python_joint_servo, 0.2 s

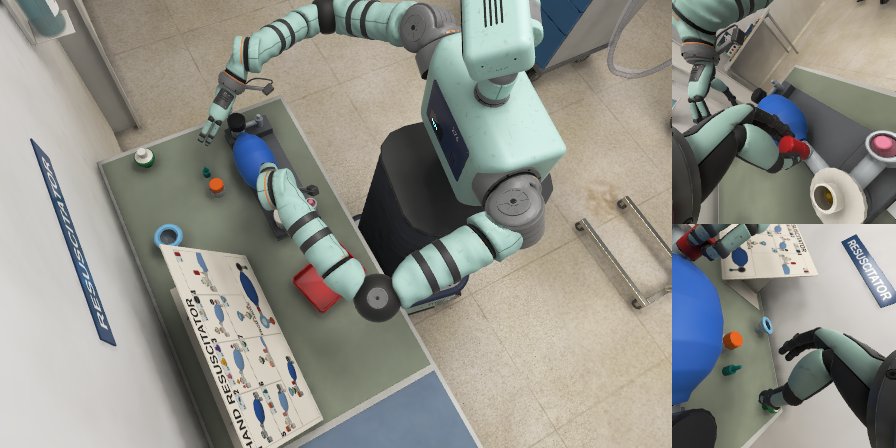R joints 40 55 -22 104 79 -60 -4, 584 -224 137, 43 2 -90, 56 78 28, 57, tips 12 5 104, 20 74 105, 5 74 105. L joints 76 30 -61 89 105 -73 1, 478 -57 103, 0 2 -100, -6 100 2, 17, tips 12 -24 104, 20 -54 106, 5 -54 105. Torso joints 236. Base. Camera 575 465 1156, -19 -34 -92, -95 30 8
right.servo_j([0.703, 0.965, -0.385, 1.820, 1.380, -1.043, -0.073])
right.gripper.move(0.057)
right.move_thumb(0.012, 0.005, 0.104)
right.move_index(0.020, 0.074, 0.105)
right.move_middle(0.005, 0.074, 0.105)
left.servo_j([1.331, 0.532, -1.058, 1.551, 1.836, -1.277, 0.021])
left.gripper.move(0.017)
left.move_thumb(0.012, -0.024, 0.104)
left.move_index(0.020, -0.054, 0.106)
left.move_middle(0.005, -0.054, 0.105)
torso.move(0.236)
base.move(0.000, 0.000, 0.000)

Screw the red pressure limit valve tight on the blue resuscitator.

right.servo_j([0.702, 0.966, -0.385, 1.821, 1.380, -1.043, -0.073])
right.move_thumb(0.012, 0.004, 0.104)
left.servo_j([1.365, 0.424, -1.013, 1.303, 2.198, -1.548, -0.503])
left.gripper.move(0.002)
left.move_thumb(0.014, -0.043, 0.098)
left.move_index(0.018, -0.041, 0.102)
left.move_middle(0.005, -0.047, 0.102)
